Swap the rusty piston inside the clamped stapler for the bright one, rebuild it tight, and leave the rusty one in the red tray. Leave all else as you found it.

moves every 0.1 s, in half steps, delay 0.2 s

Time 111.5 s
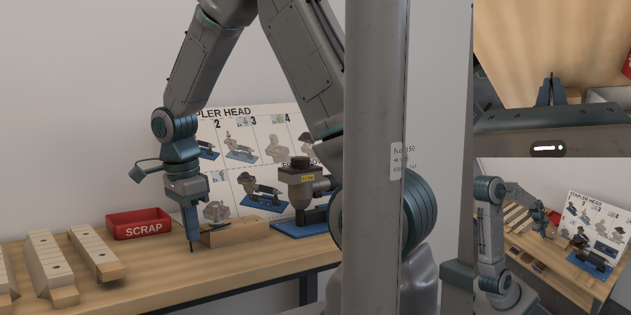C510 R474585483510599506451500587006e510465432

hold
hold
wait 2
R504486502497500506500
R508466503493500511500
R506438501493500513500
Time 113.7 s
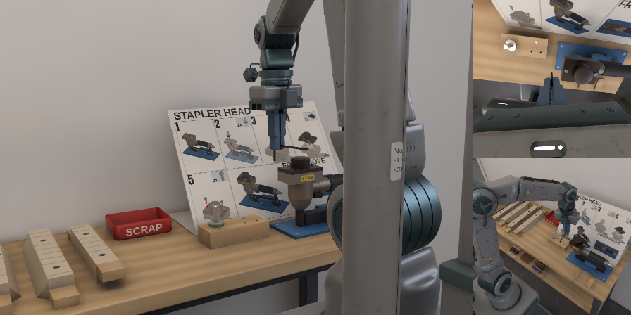C510 R521544507500600500583500556004e535457424

R515504509500512500500
R506500503
R502500502502502500500
hold
R500500500500500500500
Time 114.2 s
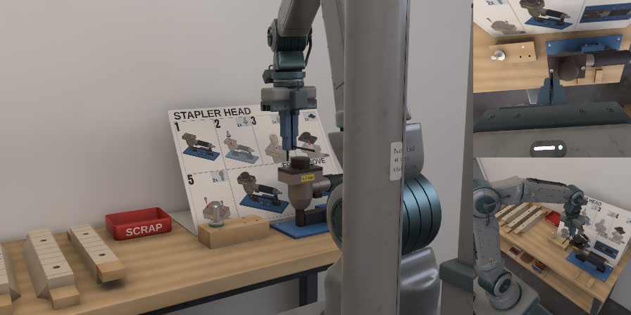C510 R524545509500600500588500548004e535457426

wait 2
R500504500
R498508500
R498512500
R498512500
R500508500
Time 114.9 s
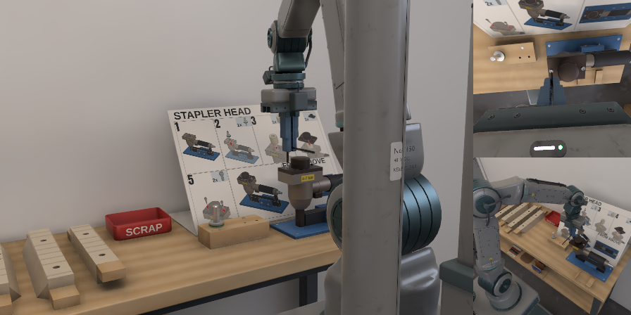C510 R524546509500600500588500548004e534457427

R502504500
R502504498
hold
R500504500
R500508500
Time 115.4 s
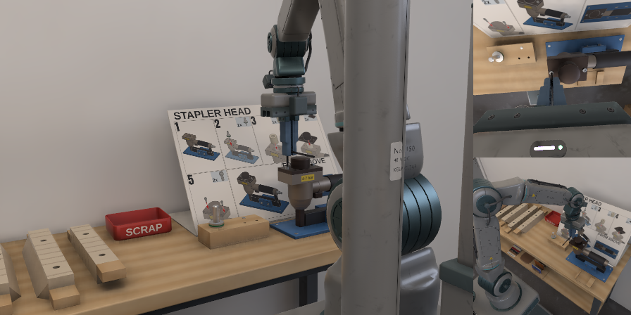C510 R524548509500600500588500548004e534457427

hold
hold
R502502502498454500500
R504502504498408500500
R505500506498390500500
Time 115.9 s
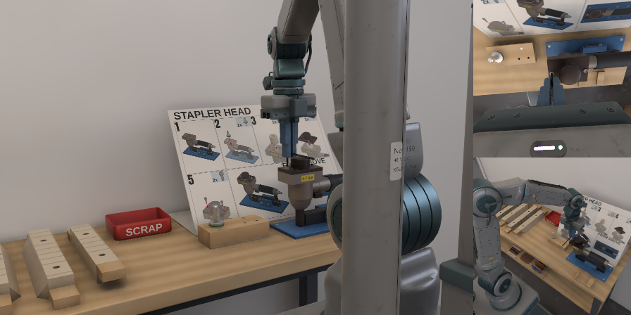C510 R524549509500600500586500552004e534458427

R505500508500388500500
R503502508500388500500
R501502508500390500500
R501500508498390500500
R499500508500390500500
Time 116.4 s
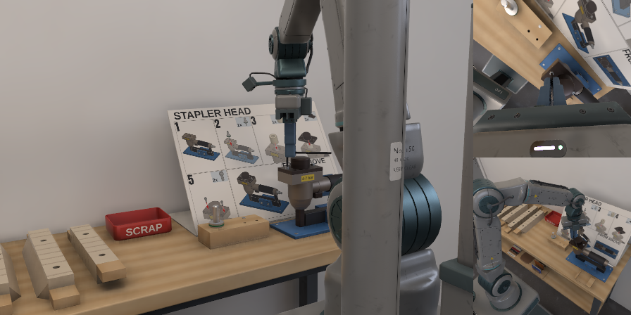C510 R525549510500600500500500600004e535458429

R497500508500388502500
R495500508500388502500
R495500507500390500500
R492500505502390500500
R492500503500388502500
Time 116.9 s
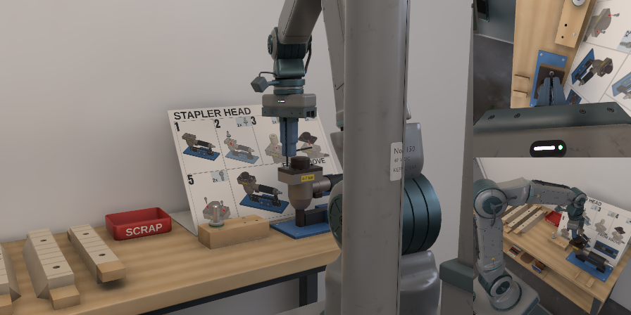C510 R524549512500600499414500551004e536458431

R492502503500388502500
R492502501500390502500
R492500499502390502500
R492500497500388502500
R494500497500388502500
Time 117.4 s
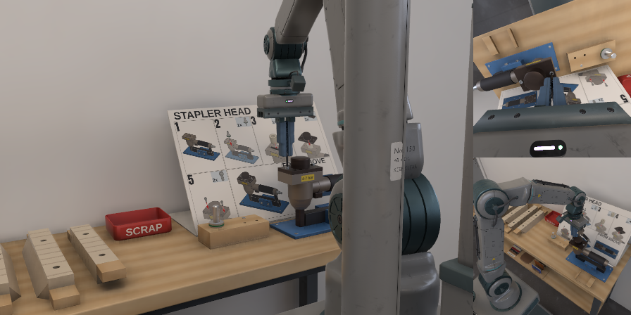C510 R522549512500600500418500443004e538458431

R495502494500388502500
R497502494500388502500
R497502492500390500500
R499502492500390502500
R501502492500388502500
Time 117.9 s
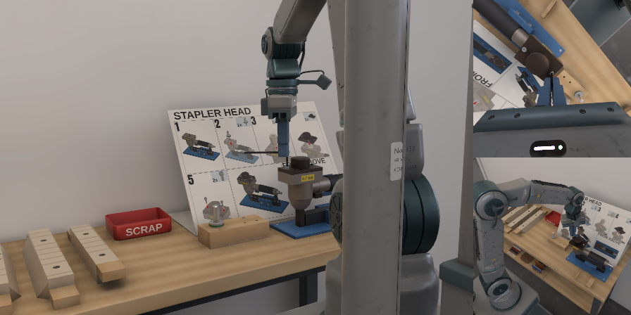C510 R521549510500600500499500400004e539458430

R503502494498388502500
R506502495498390500500
R506502495498396500500
R504502498500434500500
hold
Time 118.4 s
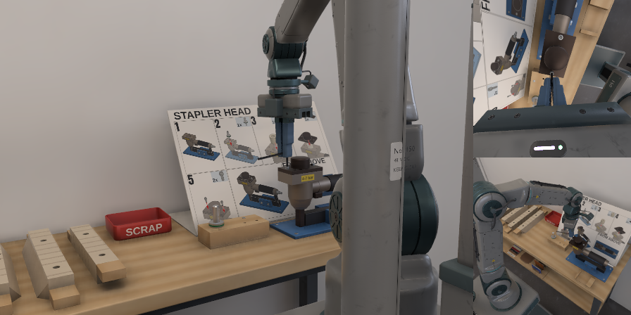C510 R522549509500600500585500448004e541457429

hold
hold
R500496500500510500500
R498490500500526500500
R496490500500562500500
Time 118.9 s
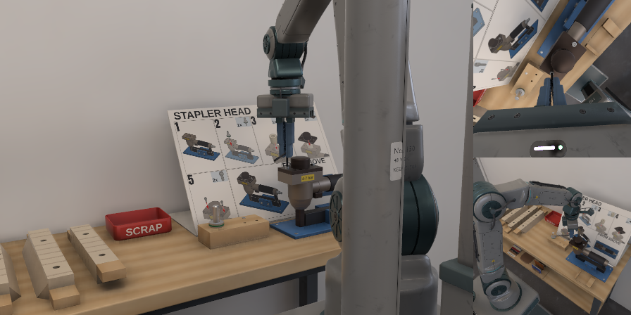C510 R522549509500600500594500465004e541457428

R494496503500598500500
R495500507500614500500
R497500508500616498500
R497500508502616498500
R499500508502616498500
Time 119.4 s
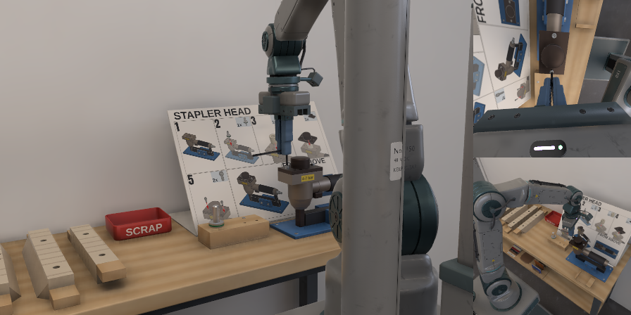C510 R521547509500600500543500410004e540458429

R501500508500616500500
R503500508500618500500
R505500508502618500500
R505500506502616500500
R506500503500616500500
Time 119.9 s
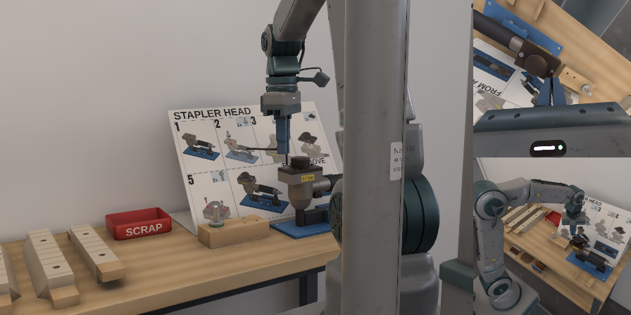C510 R521547512500600500439500421004e538458430

R508500503500618498500
R508500501500618498500
R508500499502616500500
R508500497502616500500
R508498495500616500500
